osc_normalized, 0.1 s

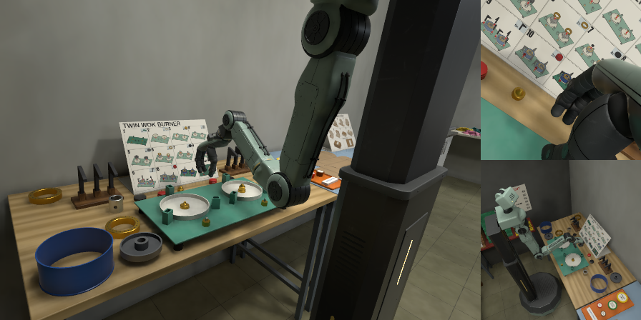R 572 -32 110, -1 -1 -100, 100 2 -1, 39, tips 20 27 149, 31 85 150, 9 85 149, -13 48 79. Base. Camera -289 588 503, 70 -65 -30, -65 -75 10

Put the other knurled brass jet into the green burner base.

[0.032, 0.030, -0.013, 0.007, 0.000, 0.115, 0.33, 0.000, 0.000, 0.000, 0.000, 0.000, 0.000, 0.000, 0.000, 0.000, 0.000, 0.000, 0.000, 0.000, 0.000, 0.000]
